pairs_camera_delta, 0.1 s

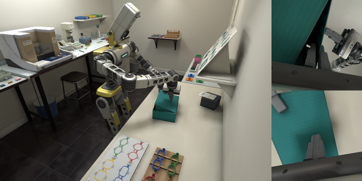R 251 60 1162, 11 73 68, 94 15 -32, 0. L 223 23 1262, -2 57 -82, 25 -79 -56, 7. Base. Camera 736, -2 -88 -48

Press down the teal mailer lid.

R: position x=+6 y=+22 z=+8 rotation rx=+0.1 ry=+0.1 rz=+0.0 | L: position x=+1 y=+1 z=+0 rotation rx=-0.1 ry=-0.2 rz=+0.4 grip=+14 | base forward=+0 left=+0 turn_left=+0.0
